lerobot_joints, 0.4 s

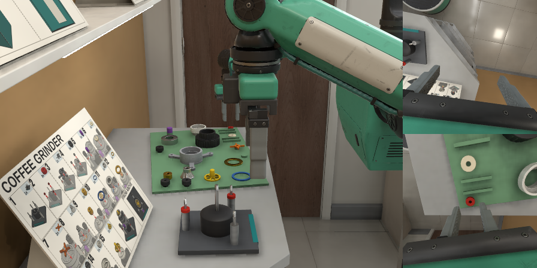R joints 92 84 -97 120 -92 86 -64, 446 -445 933, 0 0 -100, 98 18 0, 36. L joints 166 80 -137 99 -74 115 -162, 430 558 1201, 0 0 -100, 0 100 0, 110. Torso joints 608. Camera 475 1187 1457, 5 -94 -34, -100 -4 -3
{"right_j1.pos": 92.3, "right_j2.pos": 83.8, "right_j3.pos": -96.7, "right_j4.pos": 119.7, "right_j5.pos": -92.1, "right_j6.pos": 86.0, "right_j7.pos": -64.3, "right_grip.pos": 33, "left_j1.pos": 165.7, "left_j2.pos": 79.7, "left_j3.pos": -137.3, "left_j4.pos": 99.4, "left_j5.pos": -74.5, "left_j6.pos": 115.4, "left_j7.pos": -162.1, "left_grip.pos": 100, "t1.pos": 608.3}

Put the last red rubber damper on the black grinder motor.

{"right_j1.pos": 91.9, "right_j2.pos": 83.6, "right_j3.pos": -96.9, "right_j4.pos": 119.7, "right_j5.pos": -92.4, "right_j6.pos": 85.5, "right_j7.pos": -64.1, "right_grip.pos": 33, "left_j1.pos": 165.7, "left_j2.pos": 79.7, "left_j3.pos": -137.3, "left_j4.pos": 99.4, "left_j5.pos": -74.5, "left_j6.pos": 115.4, "left_j7.pos": -162.1, "left_grip.pos": 100, "t1.pos": 608.3}
